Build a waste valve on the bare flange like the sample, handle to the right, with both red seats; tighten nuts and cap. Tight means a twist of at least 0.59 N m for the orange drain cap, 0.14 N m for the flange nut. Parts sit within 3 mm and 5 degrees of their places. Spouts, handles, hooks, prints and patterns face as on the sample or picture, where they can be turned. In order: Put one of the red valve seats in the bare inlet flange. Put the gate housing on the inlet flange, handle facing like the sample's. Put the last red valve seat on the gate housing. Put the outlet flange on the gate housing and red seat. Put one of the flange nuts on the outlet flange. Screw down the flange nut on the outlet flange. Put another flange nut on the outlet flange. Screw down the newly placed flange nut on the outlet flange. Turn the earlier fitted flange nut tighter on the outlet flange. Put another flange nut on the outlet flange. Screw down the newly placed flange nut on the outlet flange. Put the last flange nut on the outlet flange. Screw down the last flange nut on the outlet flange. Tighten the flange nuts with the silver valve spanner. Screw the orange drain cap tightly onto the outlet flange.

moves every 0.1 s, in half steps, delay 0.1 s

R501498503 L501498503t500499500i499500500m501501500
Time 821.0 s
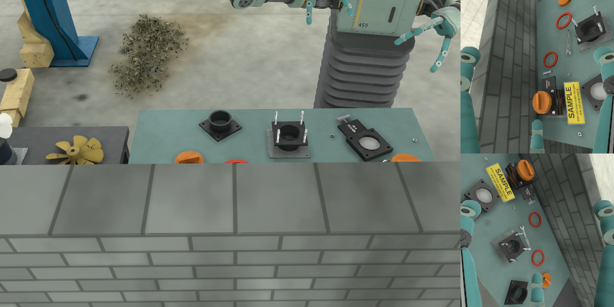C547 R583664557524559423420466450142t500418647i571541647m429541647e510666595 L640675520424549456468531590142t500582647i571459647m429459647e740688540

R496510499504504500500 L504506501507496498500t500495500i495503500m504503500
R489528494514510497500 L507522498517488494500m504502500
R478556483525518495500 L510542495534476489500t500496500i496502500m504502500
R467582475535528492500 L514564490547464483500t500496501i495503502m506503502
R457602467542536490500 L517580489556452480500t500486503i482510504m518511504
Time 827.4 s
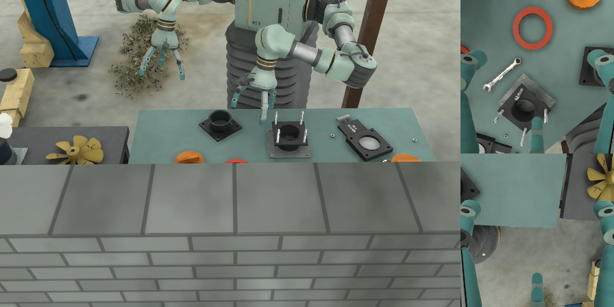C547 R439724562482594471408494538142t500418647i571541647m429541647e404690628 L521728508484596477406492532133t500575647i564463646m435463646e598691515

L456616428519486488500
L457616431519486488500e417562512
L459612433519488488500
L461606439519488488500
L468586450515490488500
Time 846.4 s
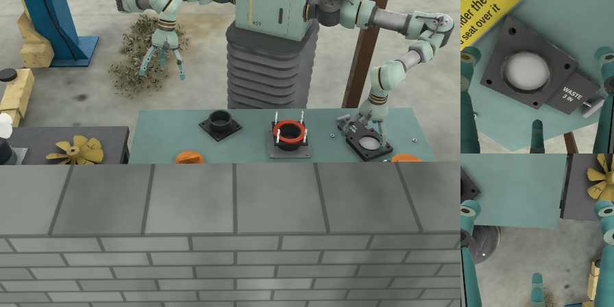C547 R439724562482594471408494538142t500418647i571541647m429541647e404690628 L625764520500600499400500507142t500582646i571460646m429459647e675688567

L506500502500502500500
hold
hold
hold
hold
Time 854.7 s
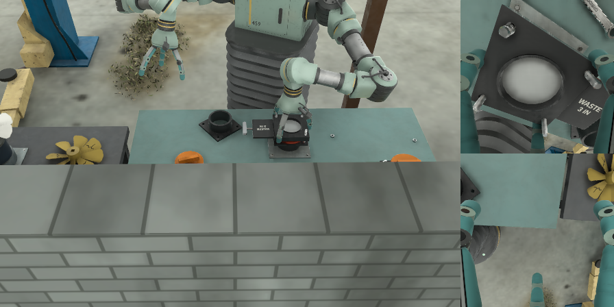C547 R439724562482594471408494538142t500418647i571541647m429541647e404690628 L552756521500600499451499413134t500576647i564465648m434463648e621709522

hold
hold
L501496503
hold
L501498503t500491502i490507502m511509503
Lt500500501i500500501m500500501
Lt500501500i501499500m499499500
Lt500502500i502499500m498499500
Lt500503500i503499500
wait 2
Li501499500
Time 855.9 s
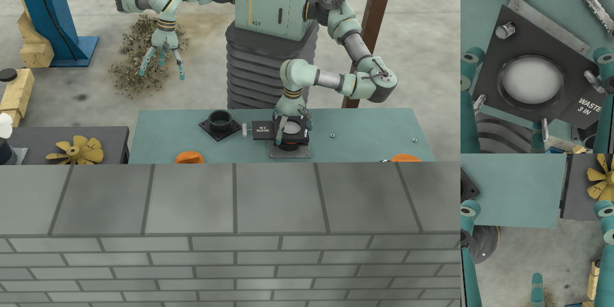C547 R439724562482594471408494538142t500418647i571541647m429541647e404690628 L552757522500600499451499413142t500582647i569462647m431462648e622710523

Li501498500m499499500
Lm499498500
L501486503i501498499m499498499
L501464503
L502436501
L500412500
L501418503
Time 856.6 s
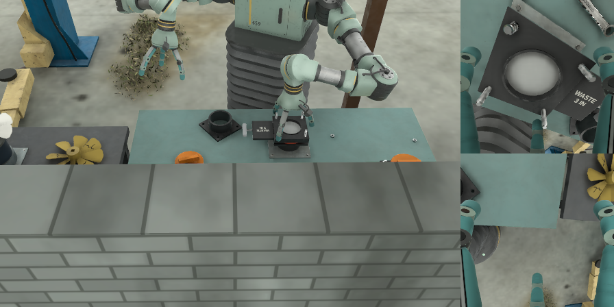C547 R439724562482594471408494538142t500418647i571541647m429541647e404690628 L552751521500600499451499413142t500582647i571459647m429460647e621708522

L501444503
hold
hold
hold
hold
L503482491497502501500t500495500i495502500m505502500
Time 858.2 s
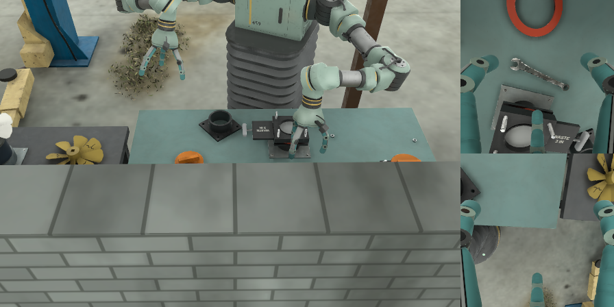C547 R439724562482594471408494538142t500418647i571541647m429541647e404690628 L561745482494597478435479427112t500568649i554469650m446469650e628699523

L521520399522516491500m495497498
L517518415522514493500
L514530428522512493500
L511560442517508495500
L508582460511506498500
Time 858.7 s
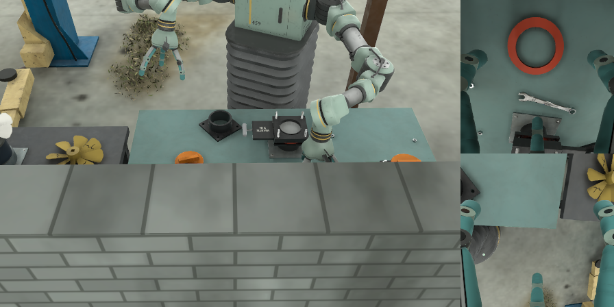C547 R439724562482594471408494538142t500418647i571541647m429541647e404690628 L566751460499600495426496433133t500575647i565463647m435463647e612696518

L507584481
L504562495
L502534501
hold
L500500504
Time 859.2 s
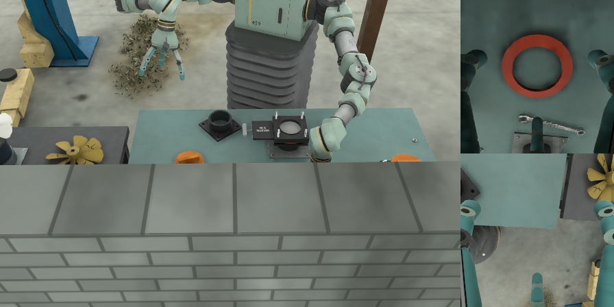C547 R439724562482594471408494538142t500418647i571541647m429541647e404690628 L567766455500600500424500435134t500575647i565463647m435463647e602702517

hold
hold
L502516505501500498500
L502534505
L502546505
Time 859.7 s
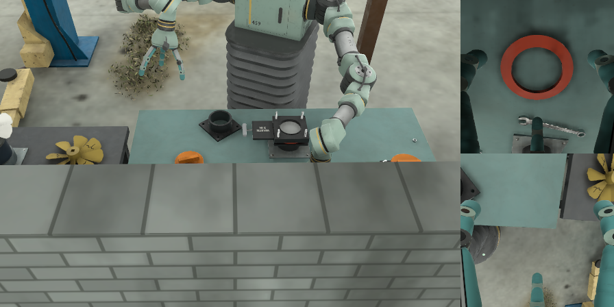C547 R439724562482594471408494538142t500418647i571541647m429541647e404690628 L567767455500600500424500435134t500575647i565463647m435463647e602702517

L501544503
L501530503
hold
hold
hold
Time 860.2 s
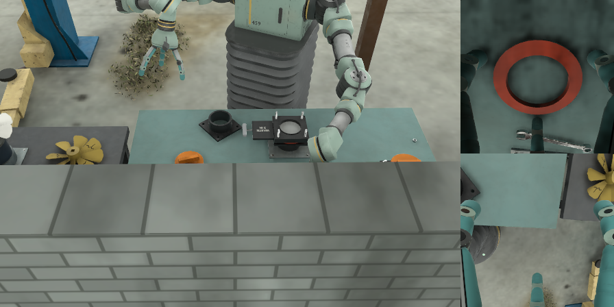C547 R439724562482594471408494538142t500418647i571541647m429541647e404690628 L567775455501600501424501435134t500575647i565463647m435463647e600707517

hold
hold
hold
L502496505
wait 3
Lt500495500i498501500m504502500
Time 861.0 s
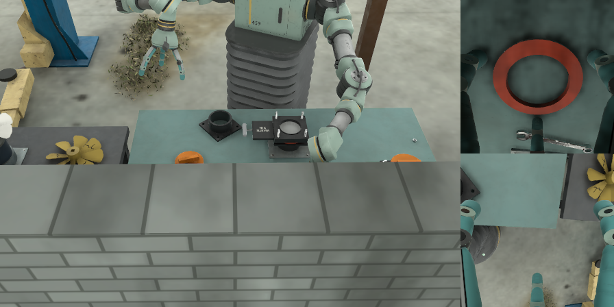C547 R439724562482594471408494538142t500418647i571541647m429541647e404690628 L567775455501600500424501435134t500575647i565463647m435463647e600707517

Lt500494500i497502500
Lm504502500
Li497502500m504502500
Lt500499500i497502500m504502500
Lt500499500m504502500
Lt500498500i497501500m504503500
Lt500497500i497501500m504503500
Lt500497500i497502500m504503500
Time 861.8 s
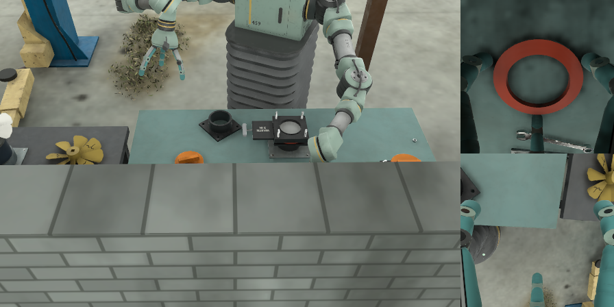C547 R439724562482594471408494538142t500418647i571541647m429541647e404690628 L567775455501600500424501435118t500567647i559466647m444467647e600707517

Lt500497499i497502499m505503500
L500498504t500502499i497502499m500500501
Lt500499500i499500500m502501500
Lt500495501i495503501m507504500
Lt500493501i493504501m509505500
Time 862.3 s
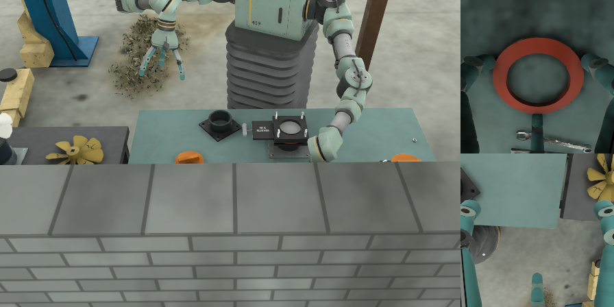C547 R439724562482594471408494538142t500418647i571541647m429541647e404690628 L567775455500600500424501435113t500566646i556468646m446469647e600707517

L501500503t500493501i491505501m510506501
hold
hold
hold
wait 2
L499478515
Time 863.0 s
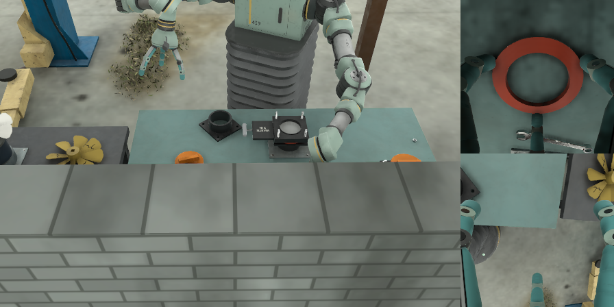C547 R439724562482594471408494538142t500418647i571541647m429541647e404690628 L567775455501600501424501435111t500565647i555468647m447469647e600707517

L496456528500502500500
L492432557500504500500
L488422583500506500500
L486416601500508500500
L485412610500508500500
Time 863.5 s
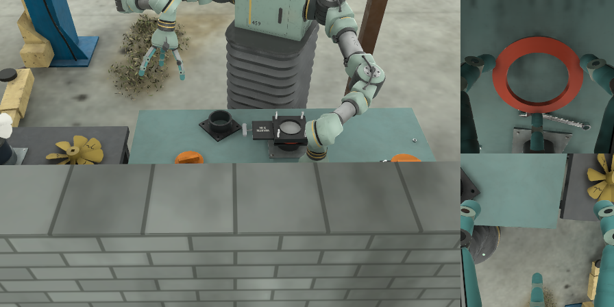C547 R439724562482594471408494538142t500418647i571541647m429541647e404690628 L565765464501600500423501436111t500565647i555468647m447469647e610703518

L484412611502508501500
L482414613502508501500
L481418615502508501500
L480424616502508501500
L479444625502510501500
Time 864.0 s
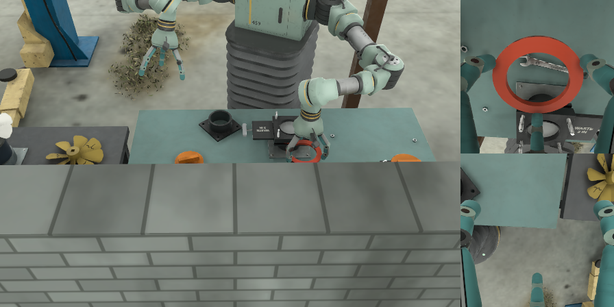C547 R439724562482594471408494538142t500418647i571541647m429541647e404690628 L561747488500600499419500441111t500565647i555468647m447469647e623695521

L479466631502510501500
L478486633503510499500e500512500
L481496627503510499500e488522498
L482502606
L486506582502506501500
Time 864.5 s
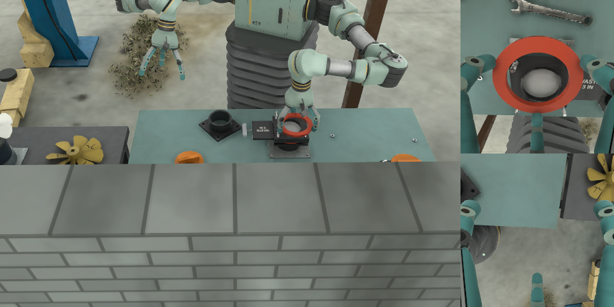C547 R439724562482594471408494538142t500418647i571541647m429541647e404690628 L556742514501600500415500447111t500565647i555468647m447469647e625694521

L493506548
L497504525
hold
hold
hold
hold
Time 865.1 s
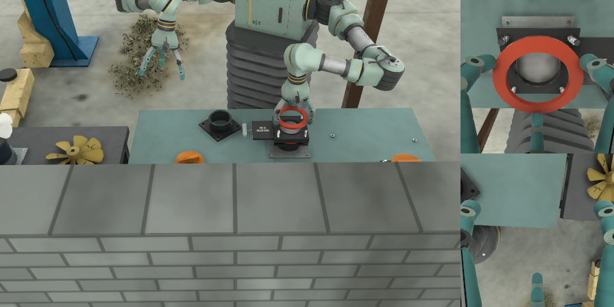C547 R439724562482594471408494538142t500418647i571541647m429541647e404689628 L555743522500600500414501449111t500565647i555468647m447469647e623697521

hold
hold
L500498500
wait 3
L504516501
L504534501
L504546501
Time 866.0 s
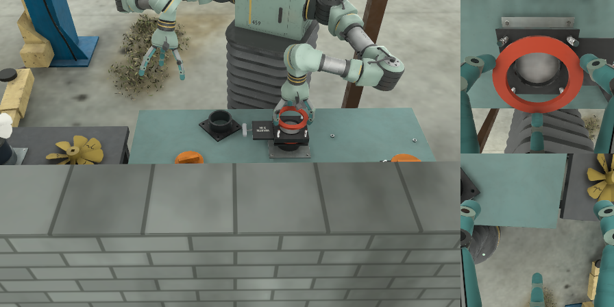C547 R439724562482594471408494538142t500418647i571541647m429541647e404689628 L554744522500600500414501449111t500565647i555468647m447469647e623697521

L501544503
L501530503
hold
hold
hold
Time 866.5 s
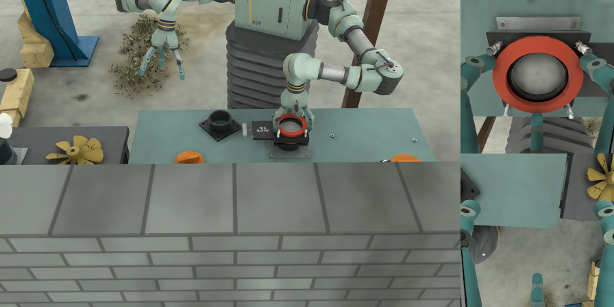C547 R439724562482594471408494538142t500418647i571541647m429541647e404689628 L555752522500600501414501449111t500565647i555468647m447469647e624702522

L501498503
hold
L501500503
L501502503500502500500t501494500i491503501m509505500
L501504503
L501506503
hold
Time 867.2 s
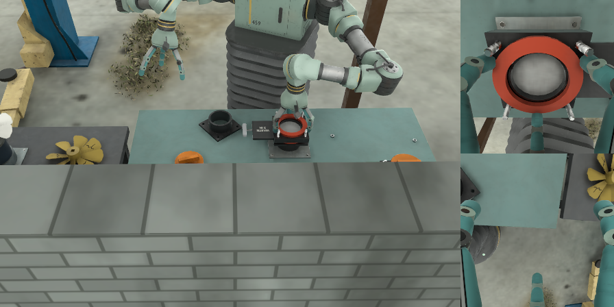C547 R439724562482594471408494538142t500418647i571541647m429541647e404689628 L555752522500600501414501450111t500565646i555468647m447469647e624703522

hold
L502500501
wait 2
L501498503
Lt500495501i494503501m507504501
Lt500498500i498501500m502501500
Lt500501500i501500500m499500500
Lt500502500i502499500m498499500
Lt500503500i503498500m497498500
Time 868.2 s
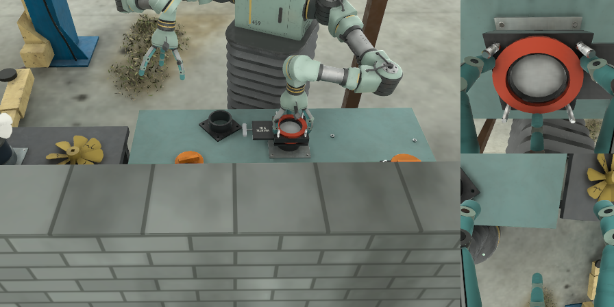C547 R439724562482594471408494538142t500418647i571541647m429541647e404689628 L555753522500600501414501450114t500567646i557467647m445469647e624703522

Lt500504500i503498500m496498500
Lt500504500i504497500m494496500
Li503498500m495497500
Lt500501500i502499500
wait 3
L502496501
L502484501
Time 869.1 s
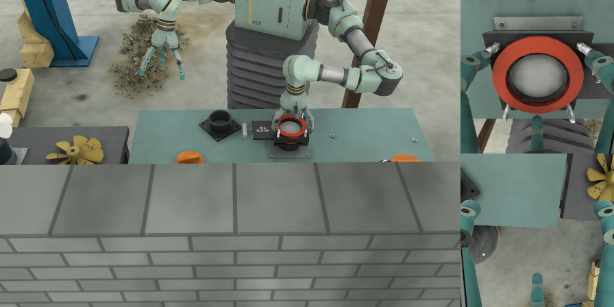C547 R439724562482594471408494538142t500418647i571541647m429541647e404689628 L555753522500600501414501450126t500572646i561464647m439464647e624703522

L501466503
L501448503
L501438503
L499452502
hold
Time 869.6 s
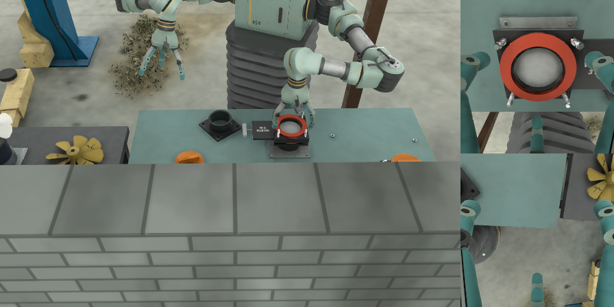C547 R439724562482594471408494538142t500418647i571541647m429541647e404689628 L555745522500600501414501450126t500571646i561464647m439464647e624699521

L501490503
hold
hold
hold
R495484509500502500500 L489482507497498503500t500493500i493504500m507504500
R486472516500504500500 L469470514494498504500i491505500m508505500
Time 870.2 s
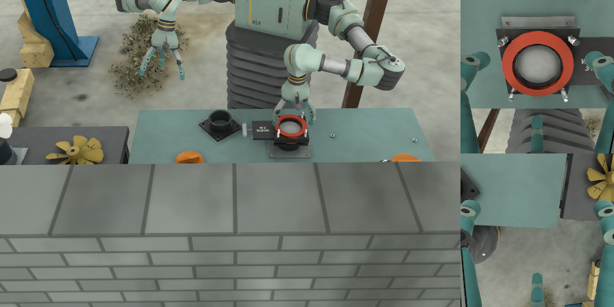C547 R439724562482594471408494538142t500418647i571541647m429541647e404689628 L555743522500600501414501450126t500571646i561465647m439465647e623697521

R467482532500510500500 L432476528486496510500i496502500m504502500
R451500546499516502500 L399496543479494516500i497502500m503502500
R450516550499516502500 L373514555477492521500
R461518543499512502500 L361522559481490523500t500498500
R479510528500508500500 L359524559488490521500t500500501
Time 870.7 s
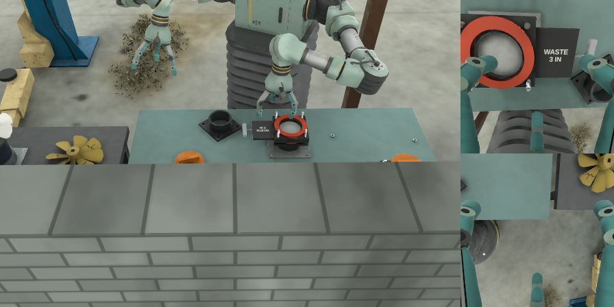C547 R431724569479594473411494546142t500418647i571541647m429541647e402688637 L536742529491599489416487447109t500564646i553469647m446469647e610698517

L360526557496490516500t500494501i491505501m509505501e360518499
L360528555509492505500t500497500i499500500m501500500e354508508
L361530553517492494500t500494500i494504500m507504500
L371548548521492482500t500501499i504498499m496498499
L388564544521492478500t500502500
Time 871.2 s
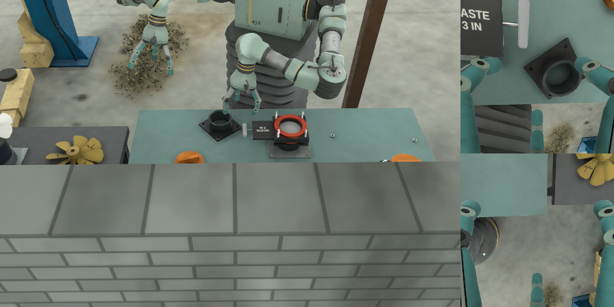C547 R429725572479594473413494548142t500418647i571541647m429541647e402689641 L506748539488599490421484441097t500559647i548472647m452472647e579702517

L420570532516494480500
L449562522511496487500m498499500
L477538511
L492518505
L499504502500500500500
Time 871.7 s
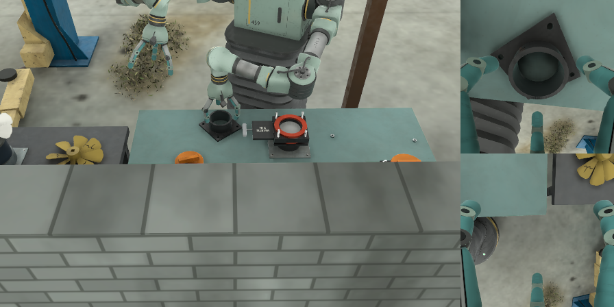C547 R429725572479594473413494548142t500418647i571541647m429541647e402689641 L491761545500600500422500437106t500561647i552470646m447470646e559708524

hold
hold
hold
hold
hold
L504496500
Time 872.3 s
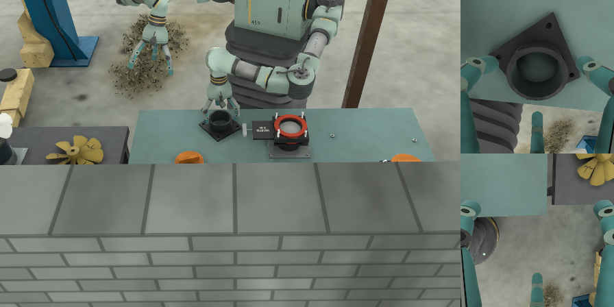C547 R429725572479594473412494548142t500418647i571541647m429541647e402689641 L491761545500600500422500437106t500561647i553470646m447470646e558708524

hold
L504496500
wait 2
L504518501
L502540501
L502556501
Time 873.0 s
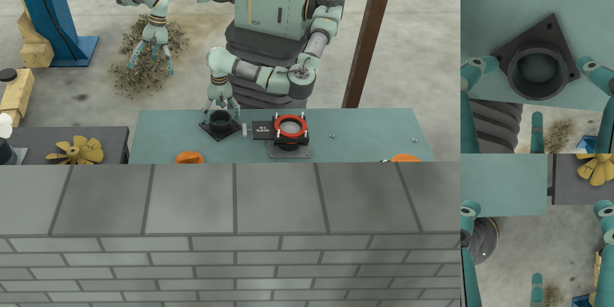C547 R429725572479594473412494548142t500418647i571541647m429541647e402689641 L491762545500600500422500437106t500561647i553470646m447470646e558708524

L502554501e502526507
L504536501e501512503
L504518501
hold
hold
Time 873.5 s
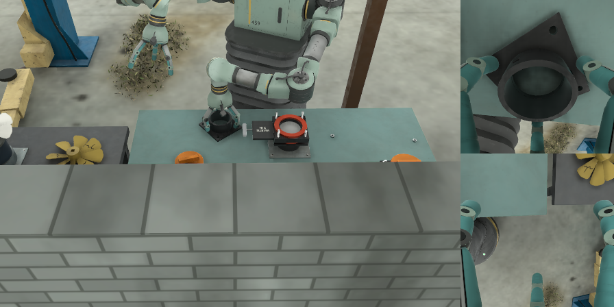C547 R429725572479594473412494548142t500418647i571541647m429541647e402689641 L491771545500600500422500437106t500561647i553470646m447470646e559713525

hold
Lt500493500i495503500m505503500
hold
Lt500495500i495503500m505503500
Li495503500m505503500
Li495503500m505503500
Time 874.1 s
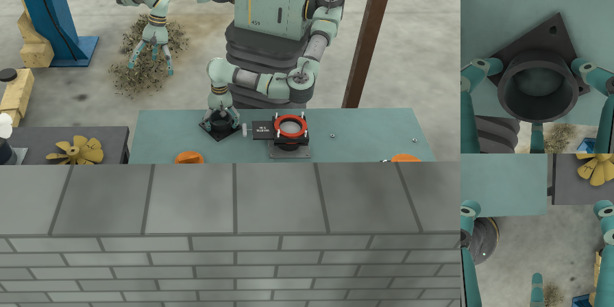C547 R429725572479594473412494548142t500418647i571541647m429541647e402689641 L491771545500600500422500437094t500555647i548473646m452472646e559713525

Lt500499500i495503500m505503500
Lt500497500i495503500m505503500
Lt500497500i495503500m504502500
Lt500496500i500500501m500499500
Li495503500m506503500
Lt500490499i486508498m514508498
Lt500484498i477513495m522514495
Lt500483498i476513495m523513495
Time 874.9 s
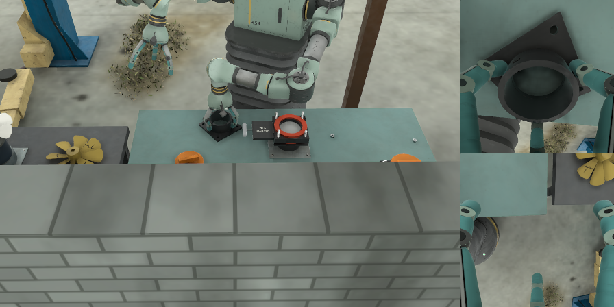C547 R429725572479594473412494548142t500418647i571541647m429541647e402689641 L491771545500600500422500437083t500552647i542476647m458476646e559713525

Li477512495
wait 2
L506476500
L511452498500502500500
L522420491500506500500
L534398489500510500500
L549386484500514500500
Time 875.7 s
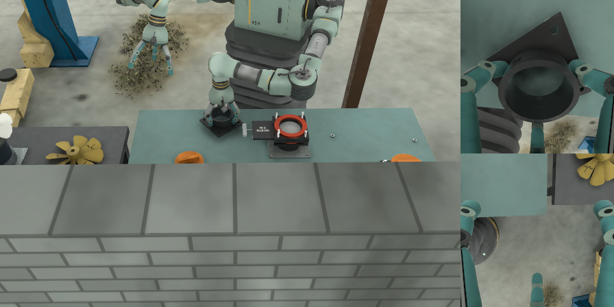C547 R429725572479594473412494548142t500418647i571541647m429541647e402689641 L493763544500600500421500439082t500552647i541476647m458476646e560709523

L560386482500518500500
L580404474500524500500
L596426465500528500500
L611444460500532500500e612462475
L619454457500534500500
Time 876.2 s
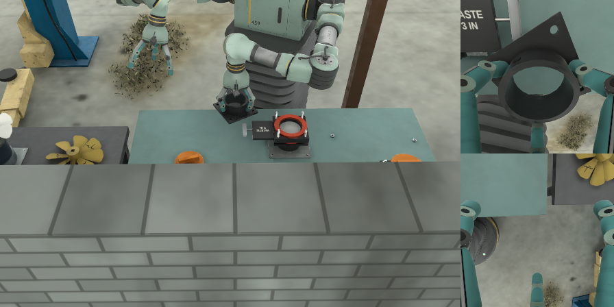C547 R429725572479594473412494548142t500418647i571541647m429541647e402689641 L508744538500600500412500452082t500552647i541476647m458476646e572693517

L620466457500536500500
L621476455500536500500
L623486456501536498500
L623492456501536498500
L620496457500536500500
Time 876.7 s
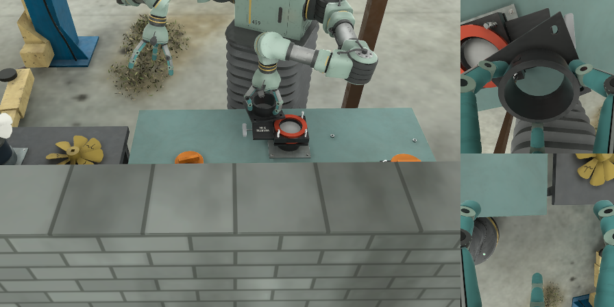C547 R429725572479594473412494548142t500418647i571541647m429541647e402689642 L533738529500600500403500476082t500552647i541476647m458476646e600687515

L615498461500534500500
L595502467500528500500
L571506475501522498500
L541506487
L519502494
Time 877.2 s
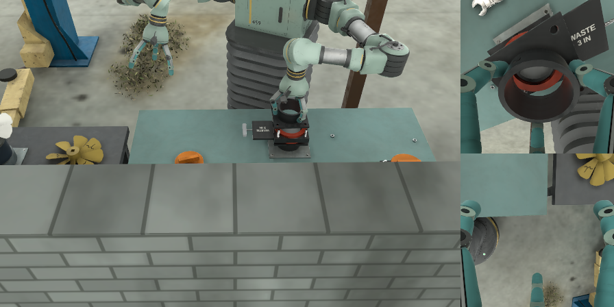C547 R429725572479594473412494548142t500418647i571541647m429541647e402689642 L554739522500600500400500498082t500552647i541476647m458476646e623684521

hold
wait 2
L501496503
hold
hold
L499496504
